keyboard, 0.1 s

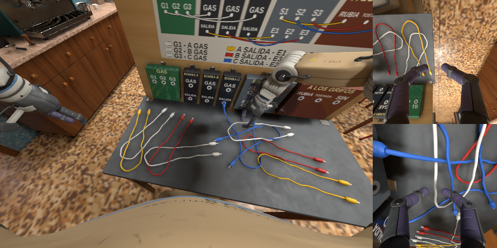R 292 509 381, -14 99 1, -2 0 -100, 26, tips 0 -22 146, 0 21 146. L -363 324 245, 4 98 20, -99 0 17, 27, tips 0 22 146, 0 -22 147. Base. Head 0 54. Camera 569, 0 81 58, 100 0 0

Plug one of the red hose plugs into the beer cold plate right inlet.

R> f5
